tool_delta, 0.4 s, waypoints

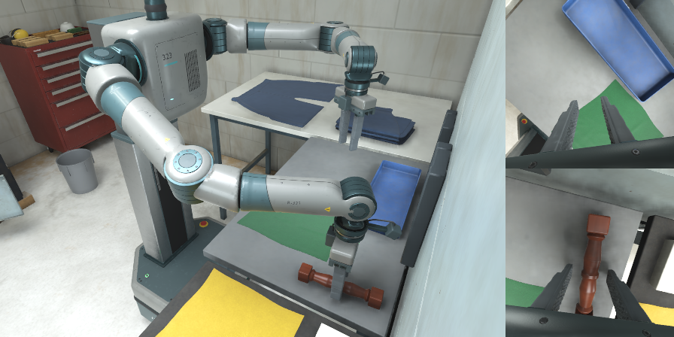R 191 681 520, 0 100 0, -44 0 -90, 62. L 284 521 919, 0 100 0, 42 0 -91, 41. Base. Camera 707, -2 55 83, 100 3 0

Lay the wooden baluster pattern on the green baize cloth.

R500500510499500500460 L582472565500500440483 B500500500
